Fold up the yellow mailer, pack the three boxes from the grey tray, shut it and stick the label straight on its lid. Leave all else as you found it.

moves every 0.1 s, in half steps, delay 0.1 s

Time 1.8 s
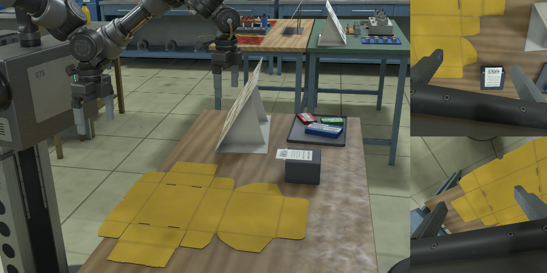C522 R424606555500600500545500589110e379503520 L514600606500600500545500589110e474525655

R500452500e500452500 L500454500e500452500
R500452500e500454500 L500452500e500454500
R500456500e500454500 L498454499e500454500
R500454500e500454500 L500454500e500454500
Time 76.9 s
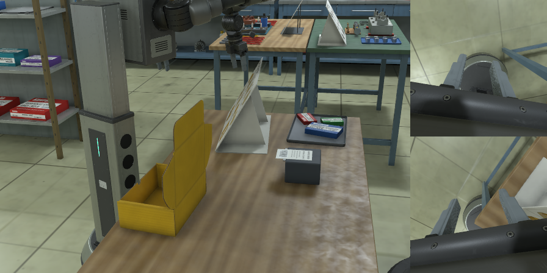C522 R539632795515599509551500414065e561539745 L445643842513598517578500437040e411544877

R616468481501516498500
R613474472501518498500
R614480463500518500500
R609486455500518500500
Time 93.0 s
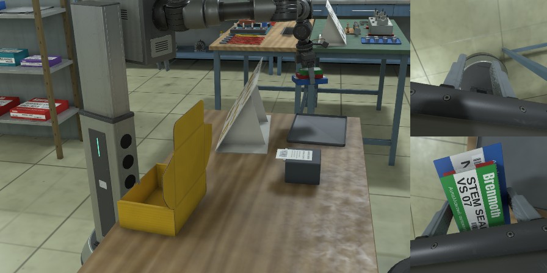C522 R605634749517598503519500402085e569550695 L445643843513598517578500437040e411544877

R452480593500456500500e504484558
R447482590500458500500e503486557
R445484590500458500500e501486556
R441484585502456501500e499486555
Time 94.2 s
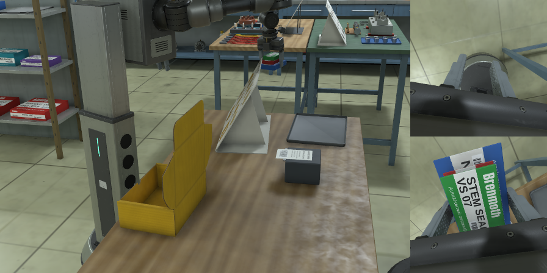C522 R570629796509598515588499452085e568545729 L445643843513598517578500437040e411544877

R415500552500456500500e485494555
R413502548500458500500e483490554
R411502547500458500500
R410504541500458500500
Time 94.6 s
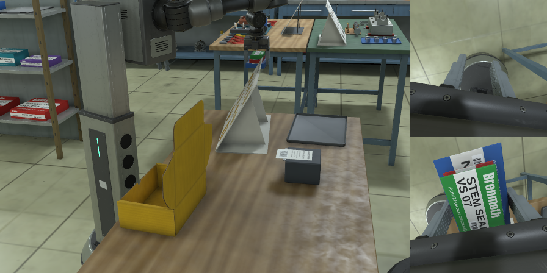C522 R554630806504599517598500479085e564544740 L445643842513598517578500437040e411544877

R409506536500456500500
R410508531502456501500
R409508528502456501500
R407508524500456500500
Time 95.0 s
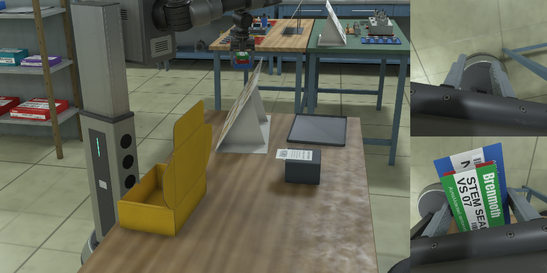C522 R537632813499598517600500508085e560546749 L445643843513598517578500437040e411544877

R406510519500456500500
R403512515500456500500
R407514510500458500500
R407514506500456500500
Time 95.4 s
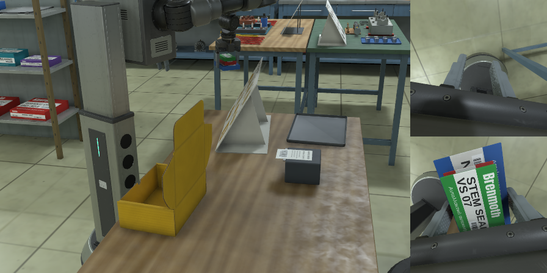C522 R519635817494599516593500536085e555547760 L445643843513598517578500437040e411544877

R410514502502456501500
R409514500501456503500
R410516495499456502500
R409516492500456500500
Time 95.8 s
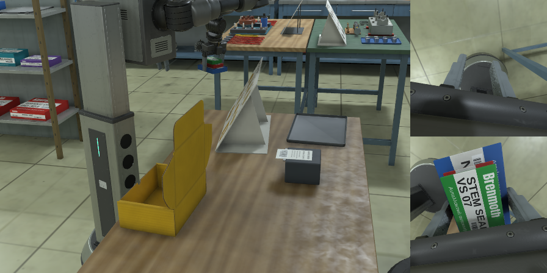C522 R502638817489598514579500562085e549550769 L445643843513598517578500437040e411544877

R417514491500460500500
R443508491500474500500
hold
hold
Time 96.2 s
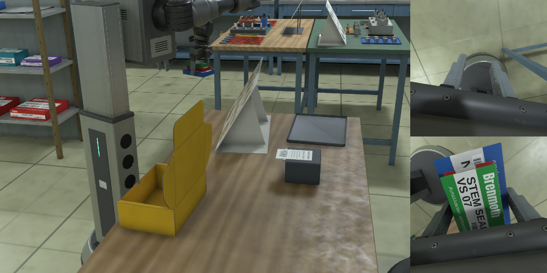C522 R488641816487599511563500578085e543552775 L445643843513598517578500437040e411544877

hold
hold
B498500501
B493500503
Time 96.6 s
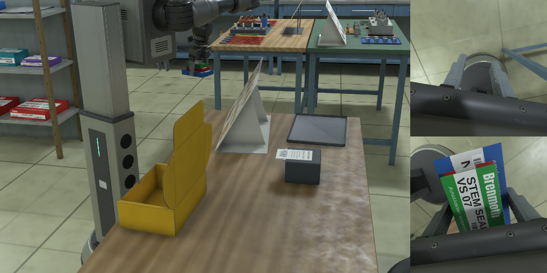C522 R488641816487599511563500578085e543552775 L445643842513598517578500437040e411544877

R498496499 B486500506
B478500509
B470500512
B462500515
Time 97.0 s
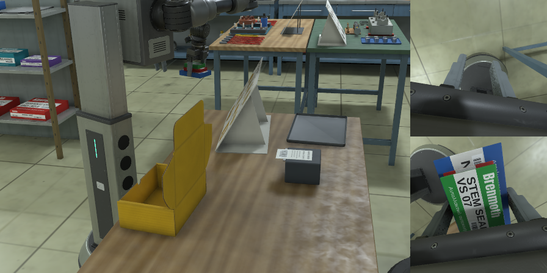C522 R484642813486599510562500578085e540552773 L441643839513598516579500439040e406544873

B455499518
B449499521
R497494498 L497498498 B443499522
B439499523
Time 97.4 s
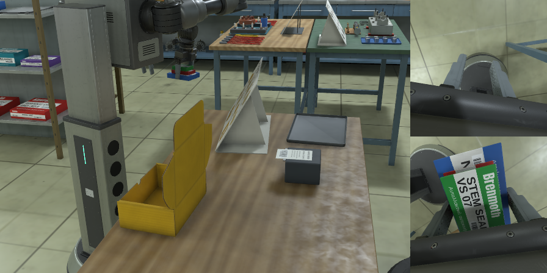C522 R469642803486599510558500582085e527552765 L425643826512598517582500443040e388544858

R499496497502498501500 B433498526
B430498527
B427498527
B425498528
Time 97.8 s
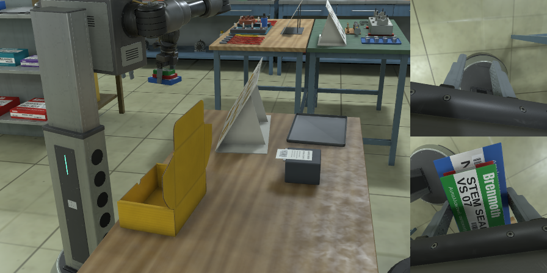C522 R448642785485598509551500586085e509552752 L402643806511598518586500449040e364544835

B423498530
R498494499 B424498529
R500496500 B424498529
B426498529
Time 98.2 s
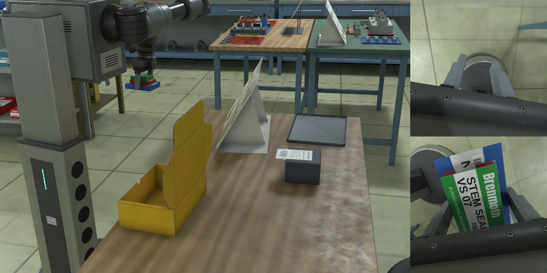C522 R423642760484598508543500590085e484552730 L375643776509598519590500457040e331544797

B429498527
B431498527
B434498525
B440499523
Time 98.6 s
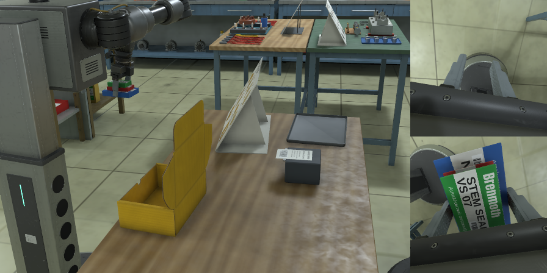C522 R403641737484598506536500593085e467552713 L354643749507598520593500464040e309544768

B445499520
B452499518
B458499517
B465499513
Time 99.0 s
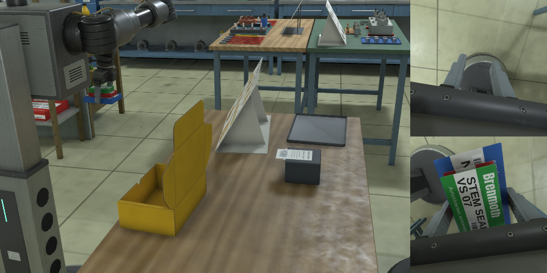C522 R390641718483598506530500595085e456552699 L340642728506598520595500470040e295544746

B472500510
B480500507
B489500504
hold
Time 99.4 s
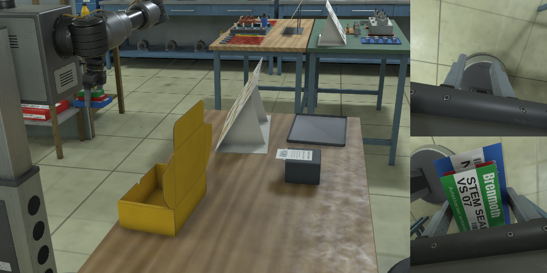C522 R384641710483598505528500596085e452552693 L335642718506598521596500472040e291544737

R502498504 L502502504 B499500497
B500500490
B500500481
B500500473
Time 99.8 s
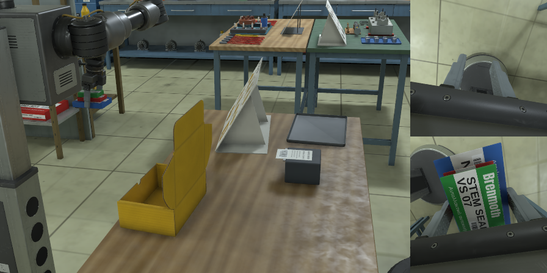C522 R385642709483598505528500596085e452552691 L335643718506598520596500471040e291544736

R502496497500502500500 B500500466
L503500499 B500500459
R503498499 B500500452
B500500446
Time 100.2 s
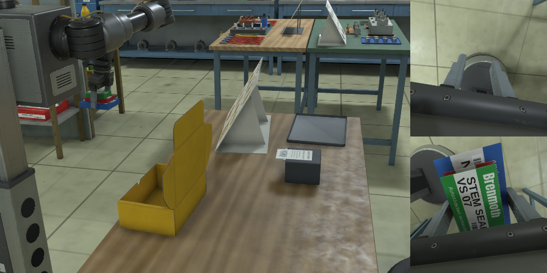C522 R394641705484599507538500593085e459552682 L346643718508598520593500463040e303544741

B500500440
B500500435
L501498498 B500500429
B500500425
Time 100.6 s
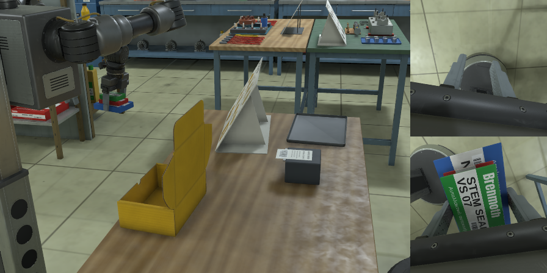C522 R412641694486599509555500584085e473552655 L367643716511598518584500446040e334544747

R501496498 B500500421
B500500419
B500500415
B500500414
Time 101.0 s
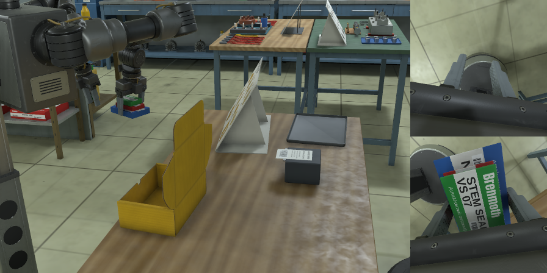C522 R428642679488599512570500571085e480552633 L388643710515598515572500430040e358544747

L499500497 B500500411
B500500410
B500500410
B500500411
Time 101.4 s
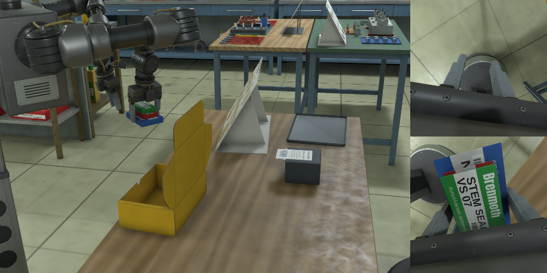C522 R445642653492599515587500549085e481552590 L416643694518598510549500413040e401544737

B500500411
B500500414
B500500416
B500500419
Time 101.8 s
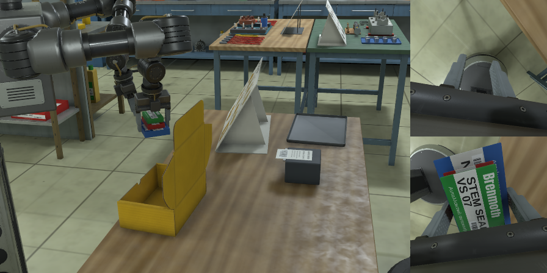C522 R453642630495598517596500528085e476552565 L433643677520598506529500404040e424544724

B500500424
B500500426
B500500431
L499498502 B500500436
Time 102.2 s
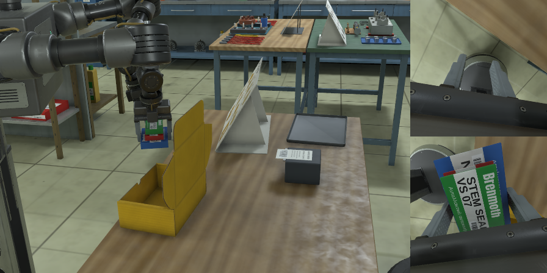C522 R456642606499598517600500506085e463552538 L446643656521598502507500400040e448544704

B500500443
B500500448
B500500456
R498496503 B500500461
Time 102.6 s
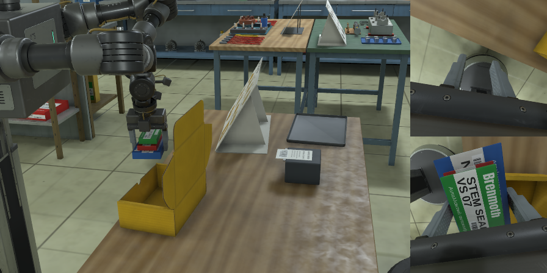C522 R454642588502598517599500490085e450552519 L453643638521598498490500400040e463544686

L499500502 B500500469
B500500476
L498500503 B500500484
R501496503 B500500491
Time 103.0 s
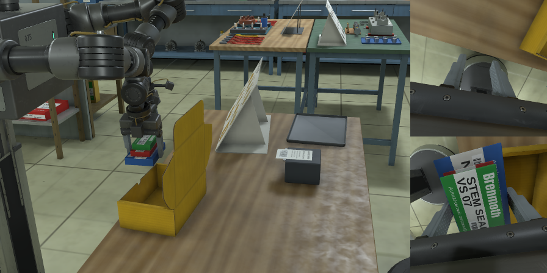C522 R452642577504598517598500480085e440552509 L456643628521598496480500402040e471544673

hold
hold
hold
hold
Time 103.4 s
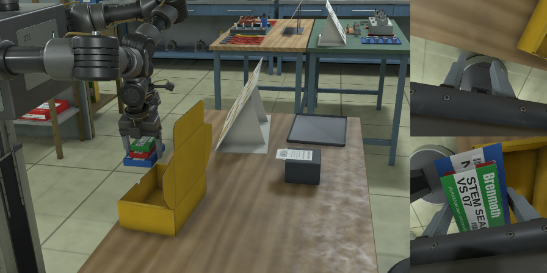C522 R451642577504599517598500479085e440552509 L456643627521598496479500402040e471544673

hold
R516508479500504500500
R534520460500510500500
R547528444500514500500
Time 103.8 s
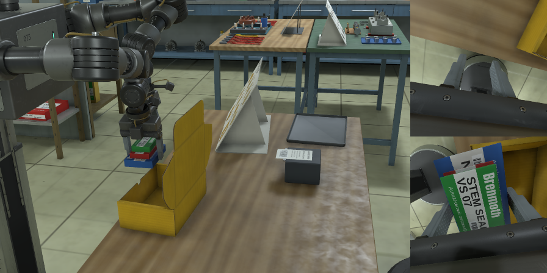C522 R454643574504599516597500476085e439554506 L456643627521598496479500402040e471544673

R546528442501514498500
R546528442501512498500
R543526447500512500500
R528516466500508500500
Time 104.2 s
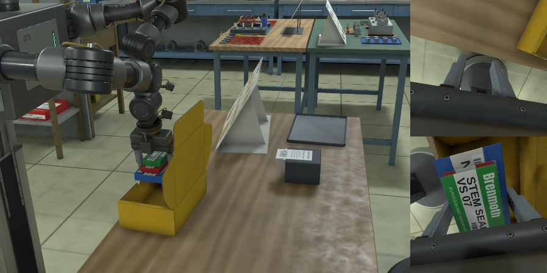C522 R462649564505598517595500469085e437557501 L456643627521598496479500402040e471544673

R512504486
hold
hold
hold
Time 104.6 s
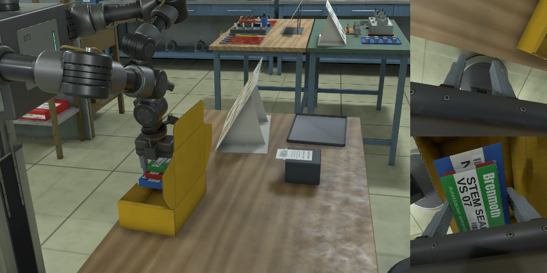C522 R465651561506598516594500466085e436559499 L456643627521598496479500402040e471544673

hold
hold
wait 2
R497524501
R497554501
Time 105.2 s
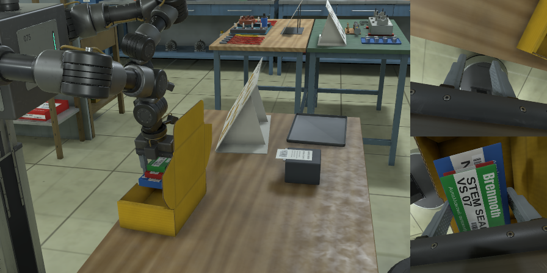C522 R465651561506598516594500466085e436559499 L456643627521598496479500402040e471544673

R497576501
R500576500
R498572499
R497566501
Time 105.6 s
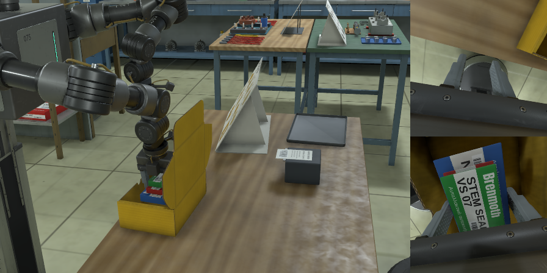C522 R465667561506598516594500466085e436570501 L456643627521598496479500402040e471544673

R497552501
R499540502500500500512
R498520499
R498506499
